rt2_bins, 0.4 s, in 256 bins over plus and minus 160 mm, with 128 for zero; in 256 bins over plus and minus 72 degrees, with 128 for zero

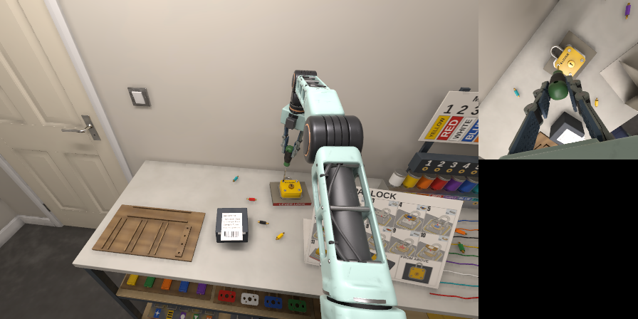R 724 33 249, 4 1 -100, -52 -85 -3, 31. Base. Camera 4 146 774, 77 10 -63, 13 -99 0

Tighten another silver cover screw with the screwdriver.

0 128 128 128 131 130 46 255 128 128 128
